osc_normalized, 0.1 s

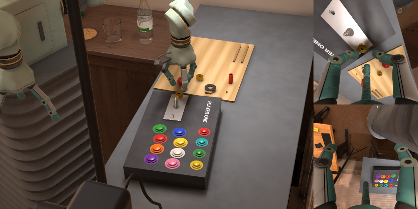R 305 -169 274, 0 0 -100, 0 100 0, 142, tips 0 -82 147, 71 41 147, -71 41 147. L 375 355 102, 0 0 -100, -93 -36 0, 37, tips 0 27 146, 22 -15 147, -24 -10 146. Base. Camera 1208 -625 1022, -55 57 -61, 74 67 -5

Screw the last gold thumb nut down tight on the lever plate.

[-0.001, 0.003, 0.001, 0.000, 0.000, 0.000, -1.00, 0.000, 0.000, 0.000, 0.000, 0.000, 0.000, 0.000, 0.000, 0.000, -0.016, 0.055, -0.007, -0.003, 0.000, 0.120, 0.42, 0.000, 0.000, 0.000, 0.007, 0.004, -0.002, 0.000, 0.000, 0.000, 0.000, 0.000, 0.000]
